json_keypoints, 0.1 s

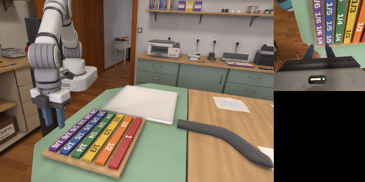R 260 -636 971, 0 1 -100, 98 -22 0, 40. Base. Camera 547 -1098 1295, -4 93 -37, 100 6 6
{"arm": {"points": [260.1, -637.2, 1091.0, 230.5, -629.8, 971.1, 289.0, -642.7, 970.8]}, "base": [0.0, 0.0, 0.000]}

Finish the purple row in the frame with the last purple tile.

{"arm": {"points": [254.5, -619.5, 1131.8, 205.4, -607.8, 1012.0, 302.9, -629.3, 1011.6]}, "base": [0.1, 0.0, 0.000]}
